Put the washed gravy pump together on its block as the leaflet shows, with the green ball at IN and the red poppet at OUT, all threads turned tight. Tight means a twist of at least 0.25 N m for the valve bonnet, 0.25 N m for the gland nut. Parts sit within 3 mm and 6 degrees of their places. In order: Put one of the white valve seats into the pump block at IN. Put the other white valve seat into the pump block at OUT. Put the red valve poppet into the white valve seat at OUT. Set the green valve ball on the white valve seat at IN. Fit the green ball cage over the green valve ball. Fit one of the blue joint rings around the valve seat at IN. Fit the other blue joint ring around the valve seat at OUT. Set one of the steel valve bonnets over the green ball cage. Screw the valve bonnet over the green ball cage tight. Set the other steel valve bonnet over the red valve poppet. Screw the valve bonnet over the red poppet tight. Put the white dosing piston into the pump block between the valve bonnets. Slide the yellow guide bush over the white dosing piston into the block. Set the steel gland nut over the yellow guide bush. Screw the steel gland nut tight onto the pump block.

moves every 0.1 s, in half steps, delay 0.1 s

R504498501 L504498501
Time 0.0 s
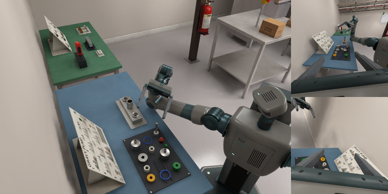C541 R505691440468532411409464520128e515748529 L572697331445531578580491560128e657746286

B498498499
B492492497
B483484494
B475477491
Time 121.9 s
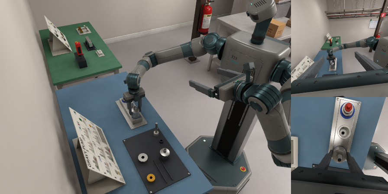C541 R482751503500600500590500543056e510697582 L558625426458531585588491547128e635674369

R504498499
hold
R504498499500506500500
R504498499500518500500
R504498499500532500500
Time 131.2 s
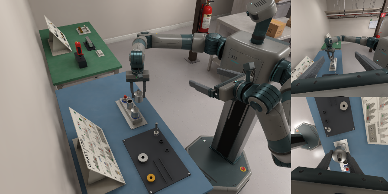C541 R487712497500600499400500492056e500659579 L558625426458531585588491547128e636674369

R444560607502456501500
R443562609500456500500
R443562609499454502500
R444560607499454502500
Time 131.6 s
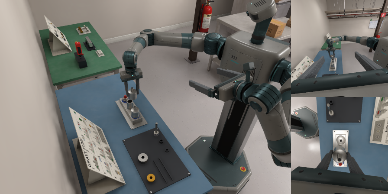C541 R476724518501600500407500463056e507662598 L558625426458531585588491547128e636674369

R447558604501456503500
R449554597502460501500
R458546585502464501500
R465536570500470500500
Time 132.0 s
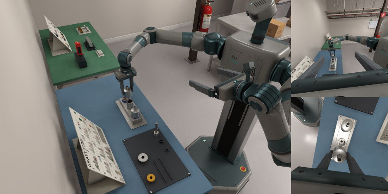C541 R467733533501600500417500444056e511663606 L558625426458531585588491547128e636674369

R477524549499478502500
R484512533499486502500
hold
R500498506
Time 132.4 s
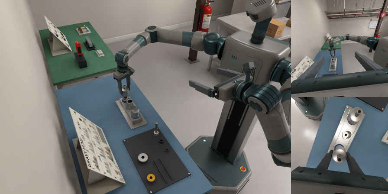C541 R463739542500600500426500433056e514663610 L558625426458531585588491547128e636674369

hold
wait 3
R504492499
R505492498
hold
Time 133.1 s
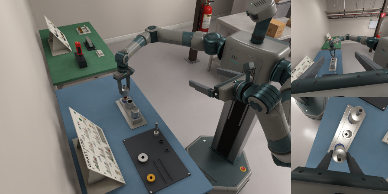C541 R463739542500600500426500433056e514663611 L558625426458531585588491547128e636674369

hold
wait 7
R504500501
R504506501
R502514501
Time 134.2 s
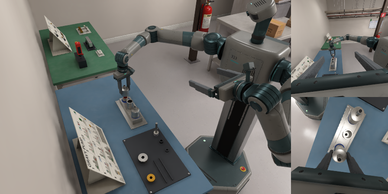C541 R463739542500600500426500433056e514663611 L558625426458531585588491547128e636674369

R503522499
R503530499
R504536499
R504534499
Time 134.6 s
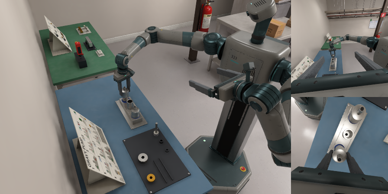C541 R463744542500600500426500433056e514665610 L558625426458531585588491547128e636674369

R504528501e496504492
R502518501
R503508499
R504502499
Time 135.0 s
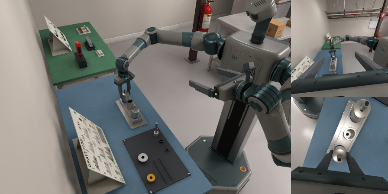C541 R463749542500600500426500433056e513665610 L558625426458531585588491547128e636674369

hold
hold
R504500499500546500500
R504500499500592500500
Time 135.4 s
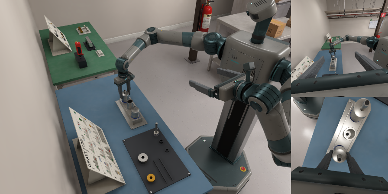C541 R463749542500600500425500434056e513665609 L558625426458531585588491547128e636674369

R504500499500626500500
R503500499500636500500
R503500499500640500500
R503500499500640500500
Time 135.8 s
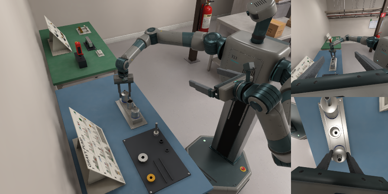C541 R463749542500600500400500499056e513666609 L558625426458531585588491547128e636674369

R503500499500640500500e494500492
R502500501500640500500
R502500501500642500500
R502500501500642500500
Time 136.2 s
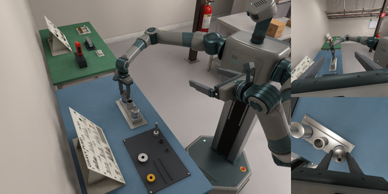C541 R463749542500600500440500580056e513666609 L558625426458531585588491547128e635674369

R502500501500640500500
R502500501500640500500
R502500501500640500500
R502500501500640500500
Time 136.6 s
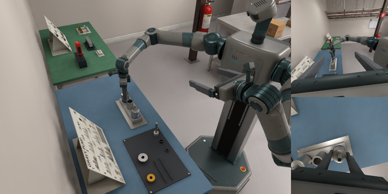C541 R463749542500600500518500598056e513667609 L558625426458531585588491547128e635674369

R502500501500640500500
R504500501500642500500e499500497
R504500501500642500500
R504500501500640500500
